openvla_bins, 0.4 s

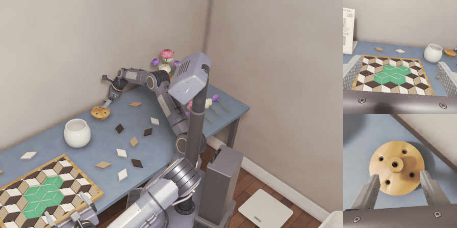R -377 -66 2020, -58 65 49, -6 -63 77, 60. L -341 296 1134, -60 -40 69, 79 -42 45, 110. Base. Camera 1322, 6 -78 -63

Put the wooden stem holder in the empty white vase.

105 144 134 127 131 124 101 128 128 128 128 128 128 255 128 128 128
